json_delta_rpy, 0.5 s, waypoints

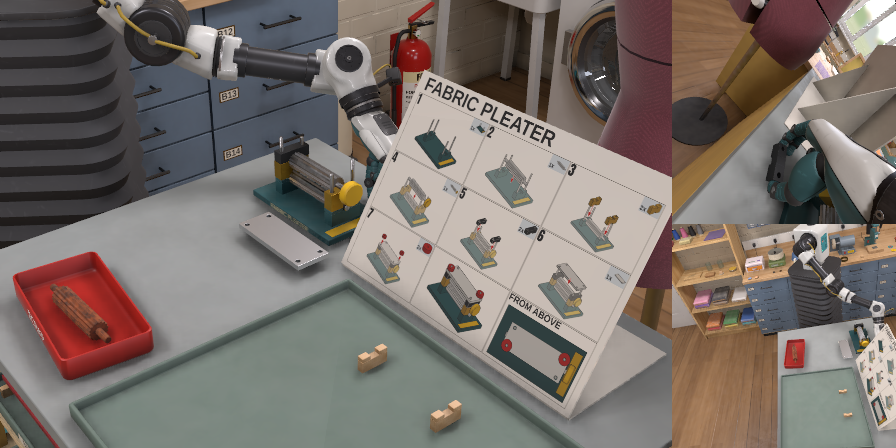R 597 -372 16, -11 -16 -98, 69 -72 4, 48, tips 15 15 125, 24 81 126, 6 75 125, -10 40 65, -21 39 59. Base. Camera 434 -1702 786, 5 85 -52, 100 -6 0

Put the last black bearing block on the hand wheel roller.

{"arm": {"position": {"x": -0.3, "y": 0.4, "z": 1.0}, "rotation": {"roll": 0.0, "pitch": 0.3, "yaw": 0.1}, "grip": 0.25, "thumb": {"thumb_x": 3.1, "thumb_y": 16.6, "thumb_z": -2.4}, "index": {"index_x": -1.2, "index_y": -13.8, "index_z": -1.9}, "middle": {"middle_x": 0.0, "middle_y": -9.4, "middle_z": -1.9}, "ring": {"ring_x": 0.1, "ring_y": -0.1, "ring_z": -5.7}, "little": {"little_x": 0.7, "little_y": 0.4, "little_z": -4.8}}}
